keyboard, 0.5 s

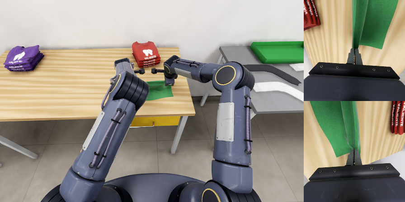R 94 650 658, -2 91 41, -5 -41 91, 2. L -141 650 645, -3 91 41, 6 41 -91, 2. Base. Head -2 52. Camera 1556, 0 79 61, 100 0 0

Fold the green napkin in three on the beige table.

R> d5 f15 s8 i9 q2 j1 x2 L> d6 f15 s16 i9 q2
